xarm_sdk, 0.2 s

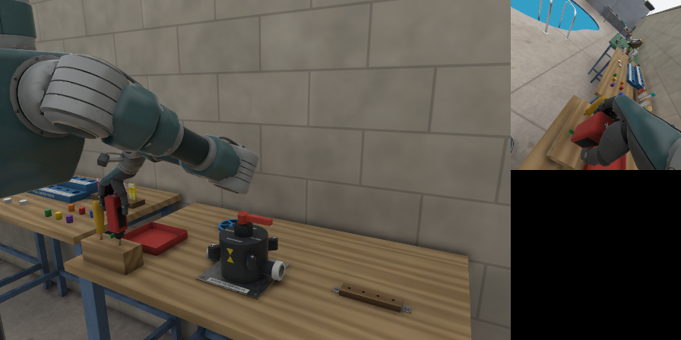R 362 202 188, -1 0 -100, -1 100 0, 64, tips 15 7 125, 21 86 126, 4 86 125, -12 87 122, -27 89 109. Base. Camera -266 -640 538, 84 49 -24, 50 -87 -1
arm.set_servo_cartesian([362.4, 201.5, 188.1, 180.0, -0.6, -179.5])
arm.set_gripper_position(568)
arm.move_thumb(15.1, 7.1, 124.7)
arm.move_index(21.0, 86.3, 125.7)
arm.move_middle(4.1, 86.3, 125.4)
arm.move_ring(-12.4, 86.6, 121.7)
arm.move_little(-27.4, 89.3, 108.8)
base.move(0.0, 0.0, 0.0)

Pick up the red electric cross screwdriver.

arm.set_servo_cartesian([362.2, 201.7, 184.9, 179.9, -0.5, -179.4])
arm.set_gripper_position(574)
arm.move_thumb(15.2, 6.8, 124.7)
arm.move_index(21.0, 86.2, 125.7)
arm.move_middle(4.1, 85.9, 125.3)
arm.move_ring(-12.4, 86.4, 121.7)
arm.move_little(-27.3, 89.2, 108.8)
